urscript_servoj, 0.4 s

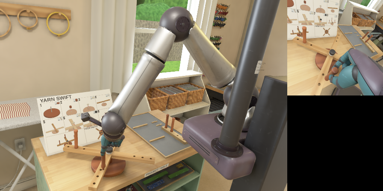R joints -76 51 6 99 119 -53 -13, 263 436 973, 15 21 -97, 84 -55 1, 4, tips 15 31 124, 16 57 125, 7 45 63, -10 42 56, -22 42 51. Torso joints 840. Camera -418 611 1479, 85 -40 -35, -40 -91 9
servoj([-1.3323, 0.8979, 0.1048, 1.7342, 2.0838, -0.9302, -0.2299])
rq_move(243)
set_thumb([0.015, 0.031, 0.124])
set_index([0.016, 0.057, 0.125])
set_middle([0.007, 0.045, 0.063])
set_ring([-0.010, 0.042, 0.056])
set_little([-0.022, 0.042, 0.051])
set_torso([0.840])

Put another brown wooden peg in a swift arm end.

servoj([-1.3380, 0.9132, 0.1149, 1.7057, 2.0875, -0.9449, -0.2426])
rq_move(255)
set_thumb([0.017, 0.047, 0.119])
set_index([0.018, 0.041, 0.119])
set_ring([-0.010, 0.042, 0.057])
